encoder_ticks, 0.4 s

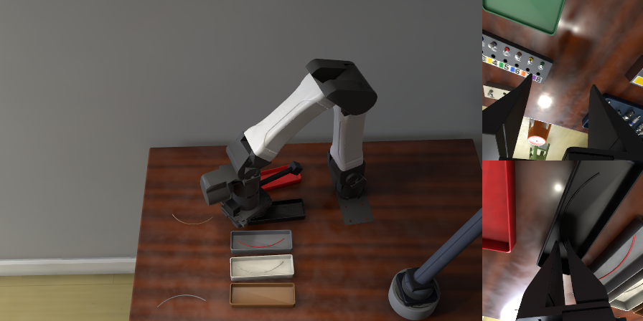R joints 13 3 126 50 91 -18, 283 -266 17, 2 -1 -100, -52 86 -2, 10. L joints 0 24 74 81 88 2, 400 291 129, 3 -3 -100, -2 100 -3, 75. Camera 386 496 1235, -5 -60 -80, -99 15 -5
2194,2080,3480,2618,3080,1840,10,2054,2317,2890,2967,3053,2069,75

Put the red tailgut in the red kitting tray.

2194,2064,3477,2618,3080,1841,10,2054,2317,2890,2967,3053,2069,75
